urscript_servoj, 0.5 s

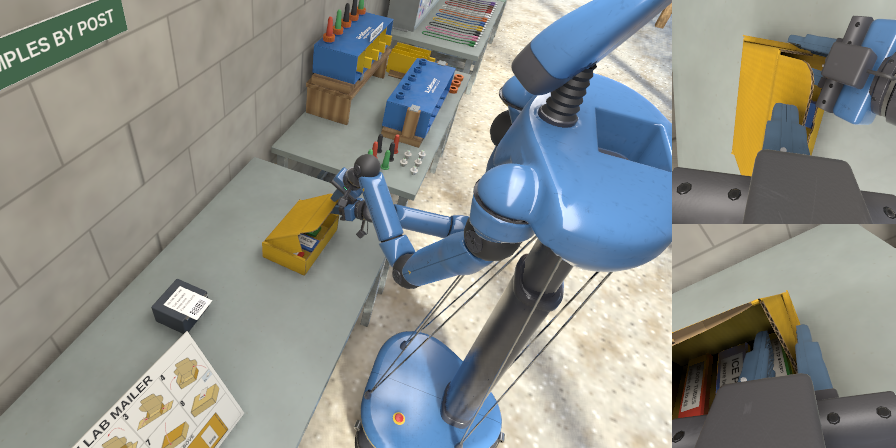R joints -13 -11 106 -38 -32 50, 566 -182 115, 93 -13 -35, -19 -97 -15, 24. L joints -39 23 105 -5 -99 -60, 525 -123 224, 44 -24 -87, -88 7 -47, 0. Torso joints 704. Base. Camera 204 962 1207, 20 -69 -70, -93 -36 9
servoj([-0.2202, -0.1954, 1.8481, -0.6601, -0.5607, 0.8723]) # right
rq_move(190) # right
servoj([-0.6865, 0.4051, 1.8378, -0.0923, -1.7239, -1.0513]) # left
rq_move(255) # left
set_torso([0.704])
set_base([0.000, 0.000, 0.0000])

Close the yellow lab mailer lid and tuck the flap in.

servoj([-0.2455, -0.3019, 2.0581, -0.4167, -0.7482, 0.4369]) # right
rq_move(82) # right
servoj([-0.6858, 0.4050, 1.8362, -0.0911, -1.7226, -1.0513]) # left
rq_move(243) # left
set_base([0.000, 0.000, 0.0003])
